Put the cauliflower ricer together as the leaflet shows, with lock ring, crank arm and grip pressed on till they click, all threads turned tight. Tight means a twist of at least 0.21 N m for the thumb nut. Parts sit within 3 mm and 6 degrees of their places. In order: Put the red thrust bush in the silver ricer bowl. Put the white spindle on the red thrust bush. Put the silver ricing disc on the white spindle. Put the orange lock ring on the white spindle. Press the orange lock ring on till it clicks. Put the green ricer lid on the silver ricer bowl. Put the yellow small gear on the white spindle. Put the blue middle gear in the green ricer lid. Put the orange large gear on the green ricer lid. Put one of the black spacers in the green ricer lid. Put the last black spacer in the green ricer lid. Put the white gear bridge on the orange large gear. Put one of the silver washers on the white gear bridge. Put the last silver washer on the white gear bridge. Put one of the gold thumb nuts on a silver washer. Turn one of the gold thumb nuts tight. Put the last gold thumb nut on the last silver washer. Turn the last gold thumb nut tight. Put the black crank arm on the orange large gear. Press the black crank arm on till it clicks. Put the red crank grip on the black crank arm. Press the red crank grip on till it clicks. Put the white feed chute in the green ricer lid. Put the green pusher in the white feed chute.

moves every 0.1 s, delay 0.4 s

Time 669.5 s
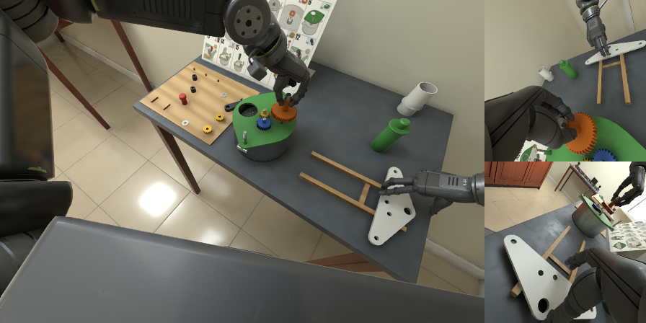C560 R593609286500600500416500554081t512489603i520590604m506589605r492534555l482533550e622554203 L523578335500600500401500486008t513472604i520452605m505450605r491464547l482465543e429520317 E510560

L498499499
L497499499
hold
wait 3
L501502500500501498500
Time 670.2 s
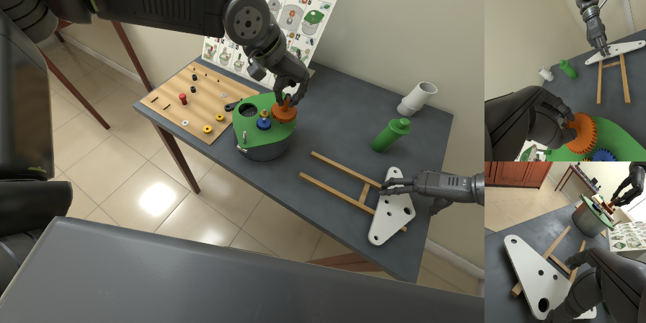C560 R593609286500600500416500554081t512489603i520590604m506589605r492534555l482533550e622554203 L523578335500600500401500486008t513472604i520452605m505450605r491464547l482465543e429520317 E510560

L502506500500503497500
L502509500
L500512499
L499513499
L499513499
